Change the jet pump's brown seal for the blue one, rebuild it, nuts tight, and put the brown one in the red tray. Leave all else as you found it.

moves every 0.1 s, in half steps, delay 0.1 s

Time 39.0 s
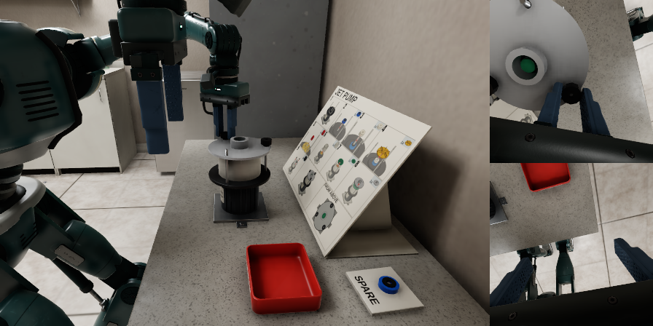C524 R476532335500600500506500400110e433499278 L486561424500600500407500536025e447495487

L501500501500386500500
L501500501500386500500e494478492
L501500501499386499500
L501500501499386499500e492476491
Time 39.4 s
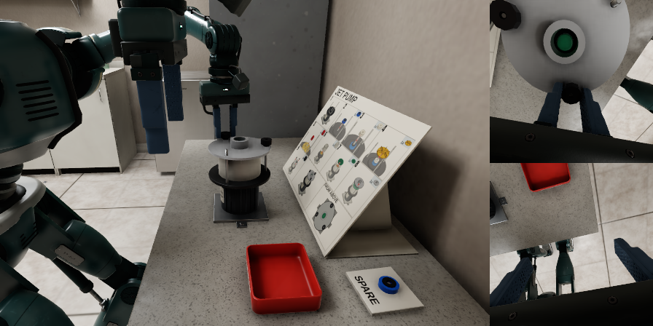C524 R476532335500600500506500400110e433499278 L486561424500600500411500455025e446490486

L501500501499386499500
L503500500500386500500e492474488
L503500500500386500500
L503500500499386499500e491474486
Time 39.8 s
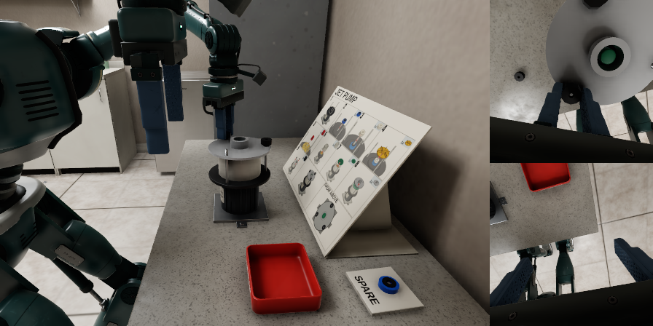C524 R476532335500600500506500400110e433499278 L486561424500600500474500403025e445485483

L503498500499388499500
L504498501499388499500e489472482
L504498501499386499500e494484492
L504498501499386499500
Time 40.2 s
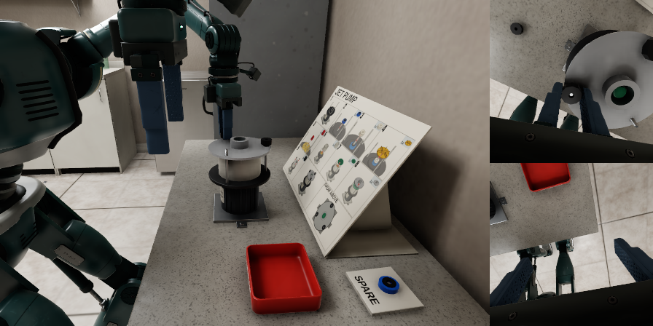C524 R476532335499600500506500400110e433499278 L486562424499600500545501411025e443481480

L504498501499386499500e497500503
L504498501499386499500
L504498501499394499510
L504498501500432497508
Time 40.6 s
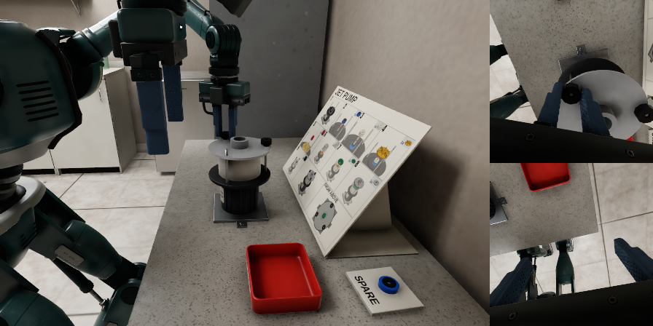C524 R476532335499600500506500400110e433499278 L486561424499600500596501474025e443480479

L501500501499474499500
hold
L499500499500508500500
L499500499500548500500e503508505
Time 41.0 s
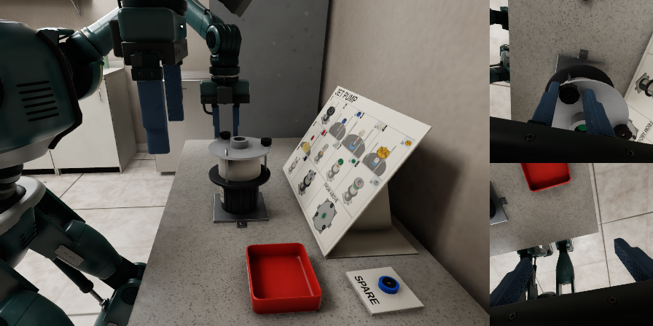C524 R476532335500600500506500400110e433499278 L487561424500600500600500504033e442479478

L499500499500590500500
L500502500501608499500
L500502500501612499500e509524516
L500500500501614501500
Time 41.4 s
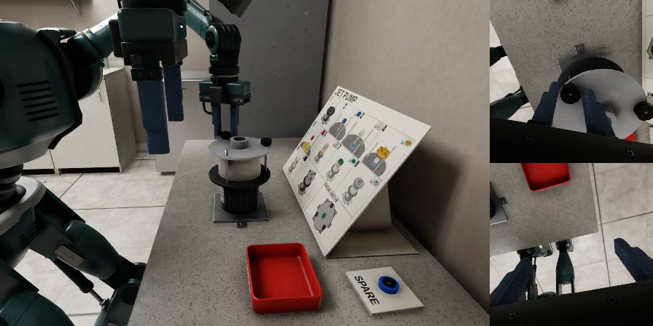C524 R476532335499600500506500400110e433499278 L487561424500600500582499443033e444483482

L500500500501614501500
L500500500500614500500e506524514
L499500501500614500500
L500500500500612500500e505518510
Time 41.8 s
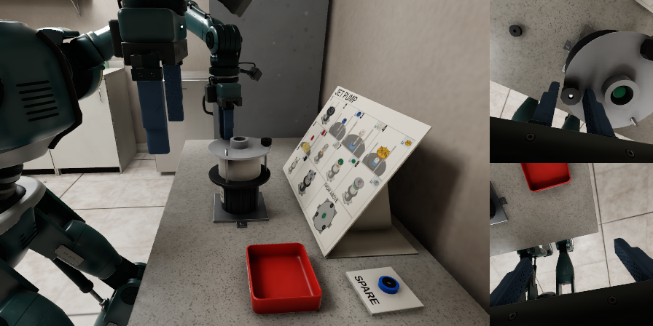C524 R476532335499600500506500400110e433499278 L487561424500600500523500403033e445488484

L500502500501612499500
L500500500501614499500
L500500500501614501500e506520508
L500500500500614500500
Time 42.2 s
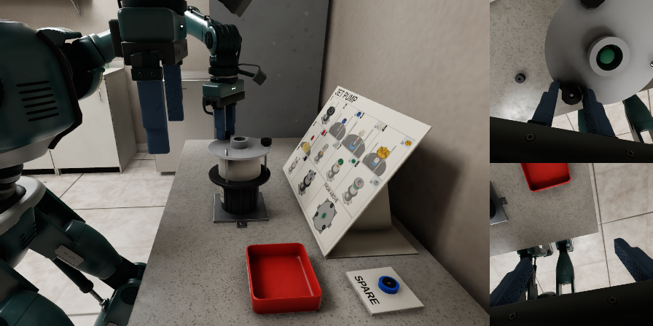C524 R476532335500600500506500400110e433499278 L486561424500600500435500424033e447494487

L499500499500614500500e505520507
L500502500500614500500
L501500501500612500500e503512503
L500500500500612500500
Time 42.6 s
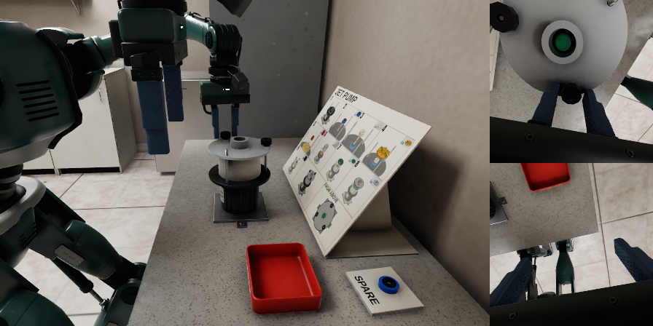C524 R476532335499600500506500400110e433499278 L487561424500600499400500498033e448498488

L499500499501614499500
L500502500501614499500e504518504
L500502500500614500500
L500500500500614500500e503512503
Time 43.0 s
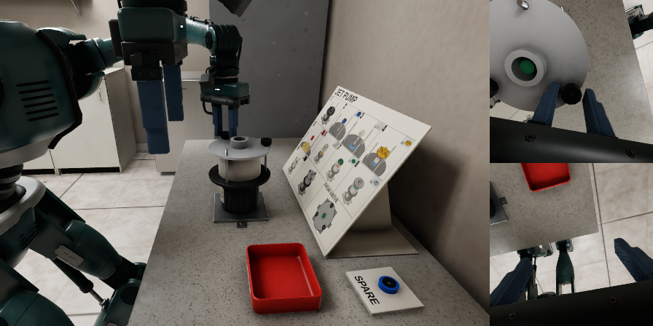C524 R476532335500600500506500400110e433499278 L487561424500600500424500565033e449500489

L500500500500614500500
L500500500500614500500e501510501
L500500500500612500500
L500500500500612500500
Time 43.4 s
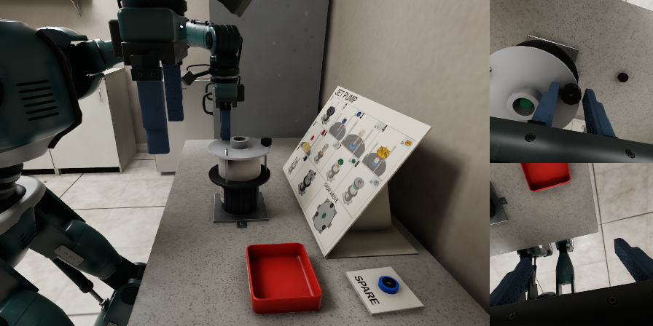C524 R476532335499600500506500400110e433499278 L486561424500600500498500600033e449503489

L500500500500606500500e501508501
L500500500500568500500
hold
L499502499500504500500
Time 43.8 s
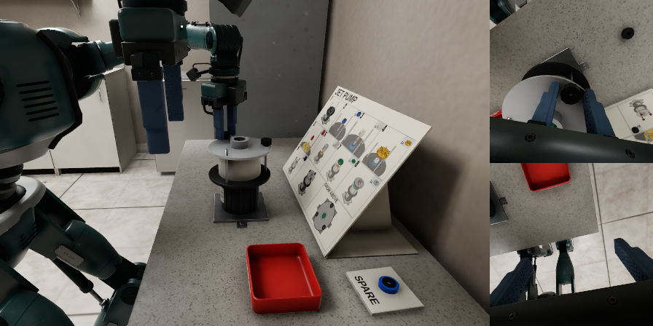C524 R476532335500600500506500400110e433499278 L487561424500600500563500578033e450505490

L500502500500500500467
L500500500
hold
hold
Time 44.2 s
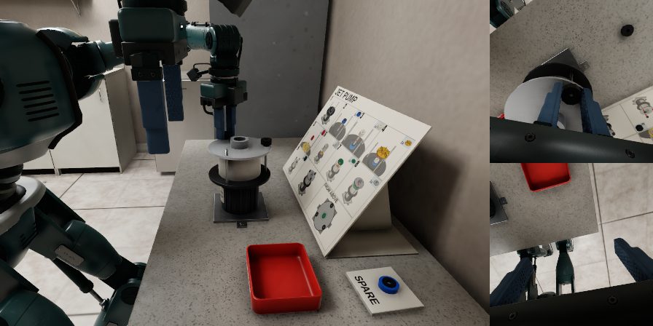C524 R476532335500600500506500400110e433499278 L486561424500600500564500577025e450505490

hold
hold
L500500500500454500500
L500500500500408500500
L500500500500388500500e497488500
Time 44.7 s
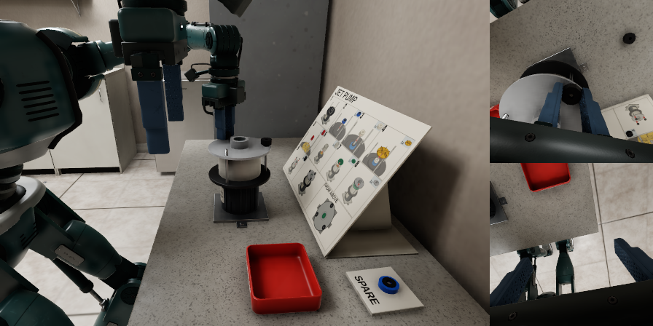C524 R476532335500600500506500400110e433499278 L486561424500600500545500589024e450505490

L500500500500386500500
L500500500500386500500e497484497
L500500500500386500500
L500500500500386500500e496482496
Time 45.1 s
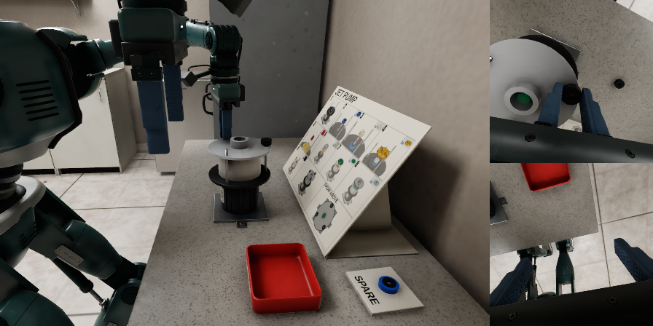C524 R476532335500600500506500400110e433499278 L486561424500600500465500593024e449503489

L500500500500386500500
L501500501500386500500
L501498501500386500500e496480496
L501498501500386500500
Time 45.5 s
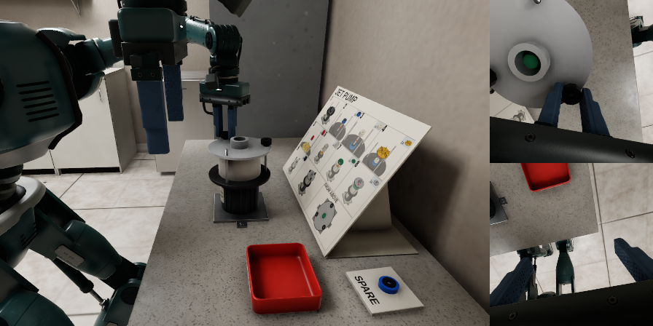C524 R476532335500600500506500400110e433499278 L486561424500600500407500536024e448500489

L501498501500386500500
L501498501500386500500e494480495
L501498501500386500500
L501498501500386500500
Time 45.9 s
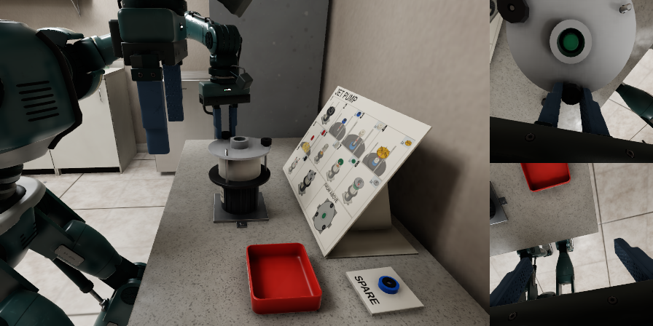C524 R476532335499600500506500400110e433499278 L486562424500600500411500455024e447496488

L501498501500386500500e495480493
L501498501500386500500
L501498501500386500500e492474491
L501498501500386500500
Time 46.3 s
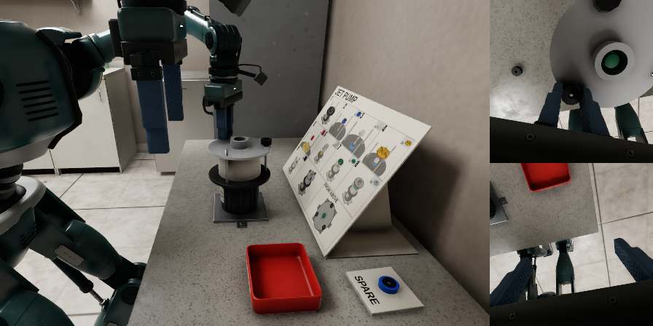C524 R476532335500600500506500400110e433499278 L486562424500600500484500401024e446490485

L501498501499386499500e491474489
L501498501499386499500
L501498501499386499500e491474486
L501498501500386500500
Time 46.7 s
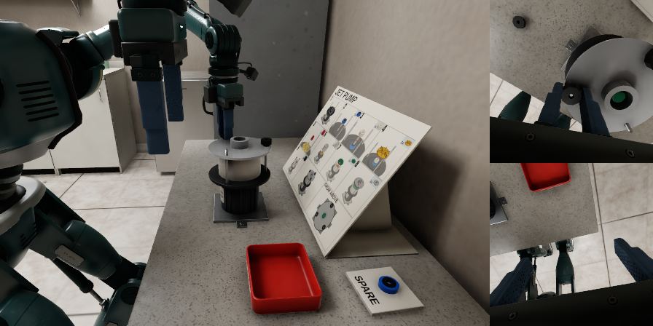C524 R476532335499600500506500400110e433499278 L486562424500600500554500416024e445487484

L503498500499386499500e491472484
L503498500499386499500
L503498500499394499510e490472481
L504498501499434499509
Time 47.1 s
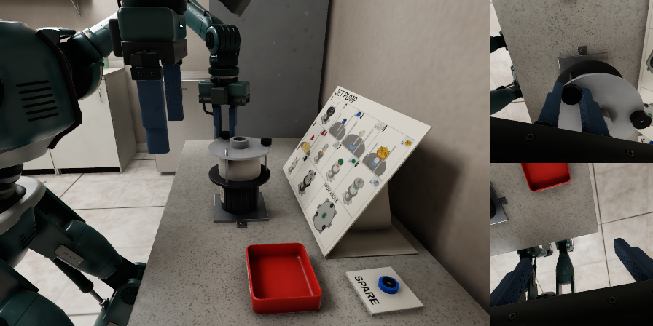C524 R476532335500600500506500400110e433499278 L486562424500600500599500484024e443481480

L501498501500476500500
L499500501500496500500
L500500500500508500500
L500500500500546500500
